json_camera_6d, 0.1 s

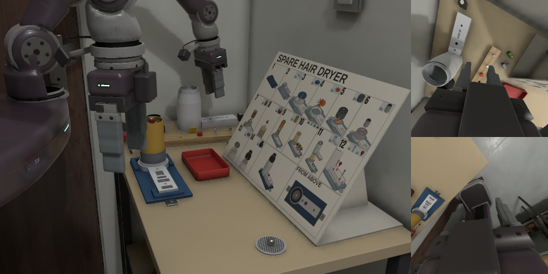R -113 21 588, 1 94 35, -22 35 -91, 71. L 27 -132 1182, 15 89 43, 52 30 -80, 39. Base. Camera 429, 0 -94 -35
{"right": {"position": [-0.113, 0.021, 0.588], "rotation": [0.975, 0.071, -0.211, -0.223, 0.345, -0.912], "gripper": 0.071}, "left": {"position": [0.027, -0.132, 1.182], "rotation": [0.841, -0.343, 0.419, 0.521, 0.300, -0.799], "gripper": 0.039}, "base": [0.000, 0.000, 0.000]}

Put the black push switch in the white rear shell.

{"right": {"position": [-0.113, 0.021, 0.588], "rotation": [0.975, 0.072, -0.211, -0.223, 0.344, -0.912], "gripper": 0.071}, "left": {"position": [0.055, -0.137, 1.228], "rotation": [0.832, -0.386, 0.398, 0.521, 0.300, -0.799], "gripper": 0.039}, "base": [0.000, 0.000, 0.000]}
